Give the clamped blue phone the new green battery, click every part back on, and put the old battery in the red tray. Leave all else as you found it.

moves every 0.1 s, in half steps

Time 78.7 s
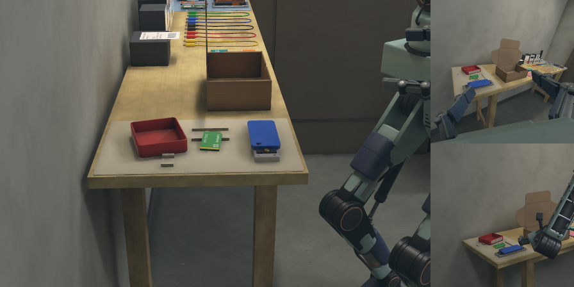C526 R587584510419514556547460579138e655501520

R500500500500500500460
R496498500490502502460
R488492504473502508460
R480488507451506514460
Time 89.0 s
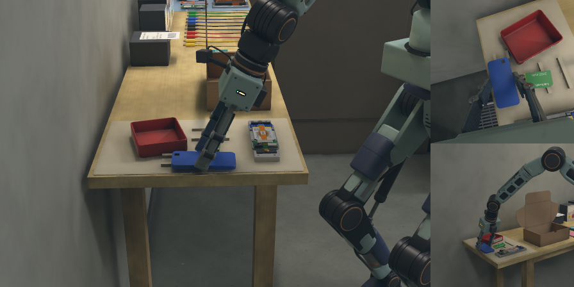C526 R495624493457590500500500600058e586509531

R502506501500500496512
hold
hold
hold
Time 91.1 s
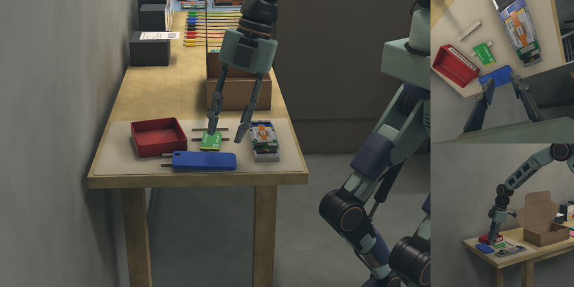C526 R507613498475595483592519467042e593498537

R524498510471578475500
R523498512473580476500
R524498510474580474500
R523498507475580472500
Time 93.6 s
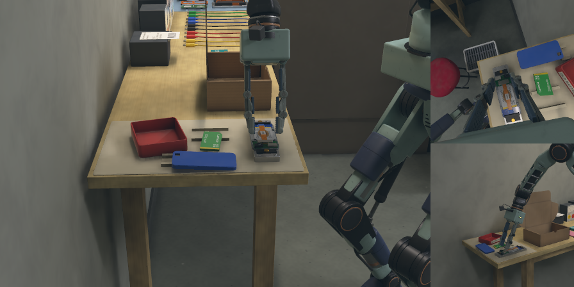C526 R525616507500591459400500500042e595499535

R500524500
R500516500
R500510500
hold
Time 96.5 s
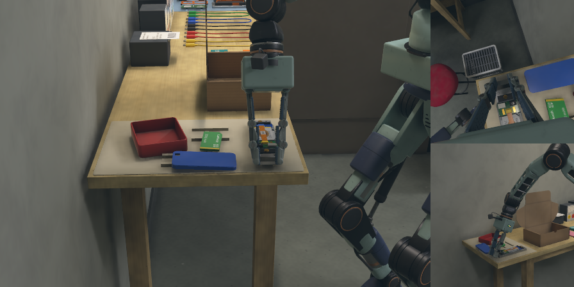C526 R525624490500591458400500500030e594506527

hold
R499502502500500500510
R500500500500500500508
hold
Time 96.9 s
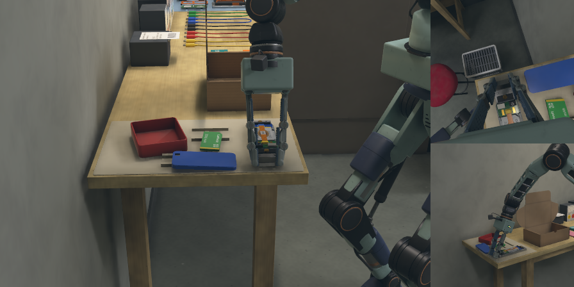C526 R525624490500591458400500500034e594506527

hold
hold
hold
R500480500
R501460507500500500484
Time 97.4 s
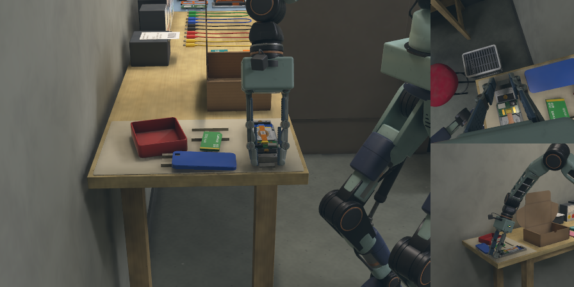C526 R525623490500591458400500500038e595505527

R501450535
R501460565
R499484575e498480525
R501510565
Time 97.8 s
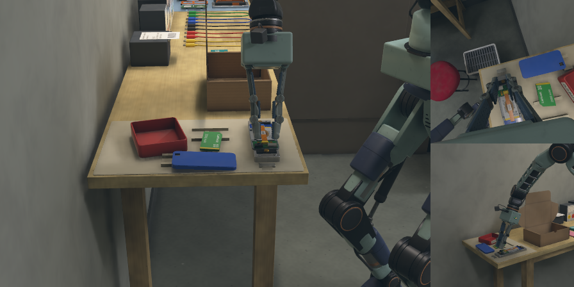C526 R525615502499591458400499500022e596499533

R502526538
R499526513
R499520502
R500512500
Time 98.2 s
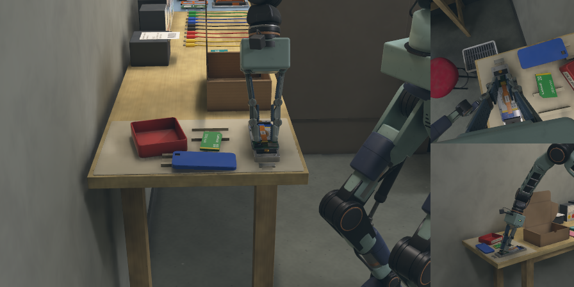C526 R525620507500591458400500500022e593500534

hold
R500502500500500500485
hold
hold
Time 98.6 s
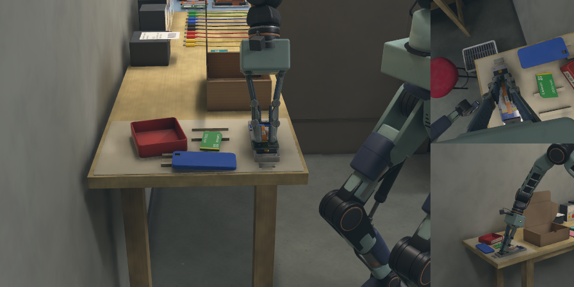C526 R525620507500591458400500500013e593500534

hold
hold
hold
hold
hold
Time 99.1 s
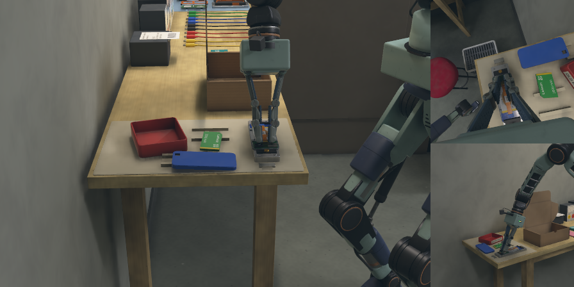C526 R525620507500591458400500500012e593500534

R500490500
R498478499
R488470502502506501500
R473476502502510501500
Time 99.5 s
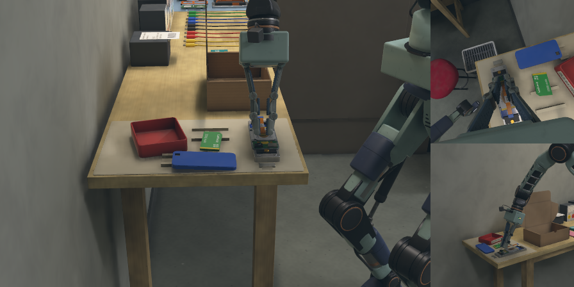C526 R523616507498591459400499503012e595499534

R446490499500514500500
R428504500500520500500
R441526501500518500500
R468540500499512502500
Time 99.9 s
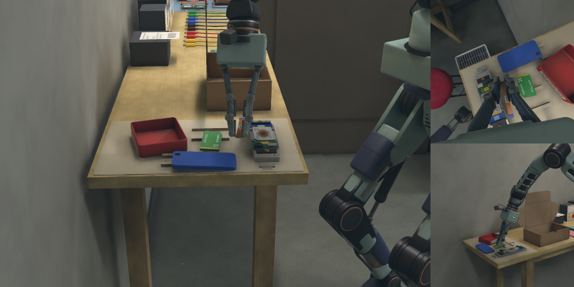C526 R512617507495591459401500514012e589504533

R486542498
R496532500
R499520502500500500500
R500510500
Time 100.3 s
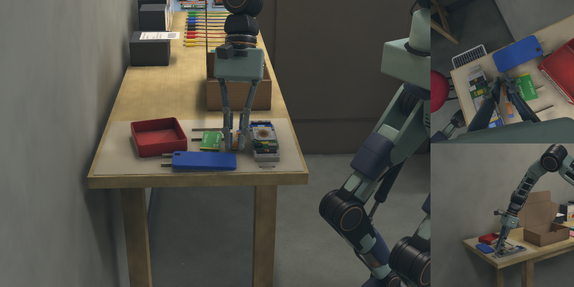C526 R510625507493591459401500516012e586508532

Re500506494
R500500500500500500510
R502500501500500500506
hold
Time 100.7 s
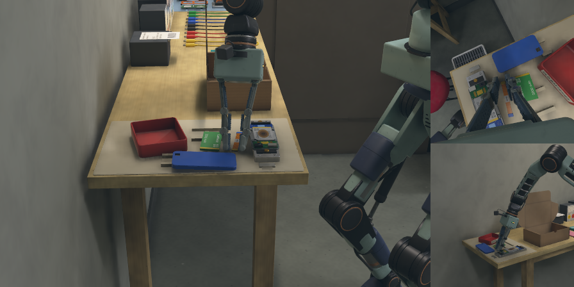C526 R510625507493591459401500516019e586508531

hold
hold
hold
R500478500
R506456502500498500533
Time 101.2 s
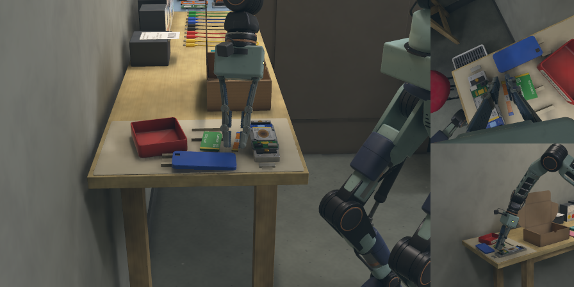C526 R510622507493591459401500516018e587507531

R530448521500490500500
R559458540500482500500
R568486546500480500500
R559512540501482498500e513480516
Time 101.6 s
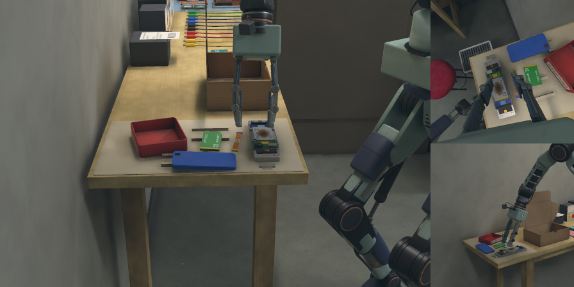C526 R522615515497591459400499504051e593498537

R537528526501488498500e499500502
R515528511
R502520501
R500512500
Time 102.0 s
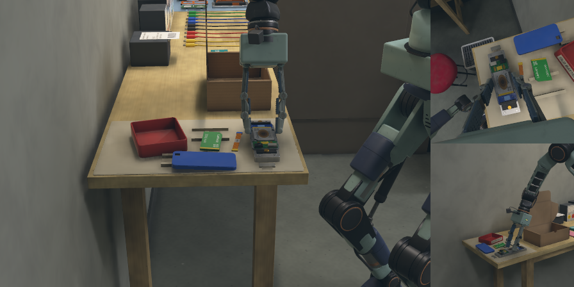C526 R525620517499591459400500501051e592499537

R500504500500498500500
hold
hold
R500502500500500500484
hold
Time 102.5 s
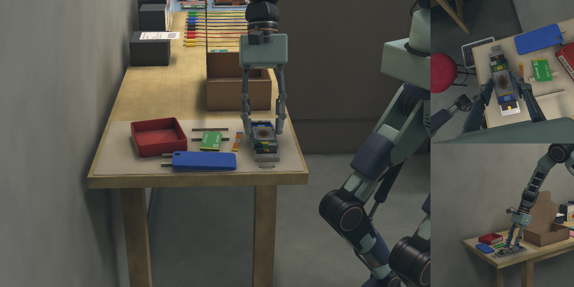C526 R525620517500591458400500500051e592499537

hold
hold
hold
hold
